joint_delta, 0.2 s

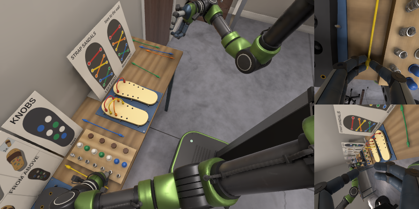R joints 42 0 102 106 -101 107, 469 -267 1100, 39 80 -45, -23 -39 -89, 29, tips 0 -24 130, 12 23 130, -12 23 131. L joints 31 17 68 35 -106 62, 495 403 840, 0 0 -100, -1 -100 0, 5, tips 0 14 145, 12 -8 147, -12 -7 146. Torso joints 737. Base. Camera 304 363 1586, 16 -46 -87, -93 -37 3

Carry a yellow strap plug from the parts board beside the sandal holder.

Rt500500500i500500500m500499500 L500494541506471521495t500494498i500506497m500505498 B500500500
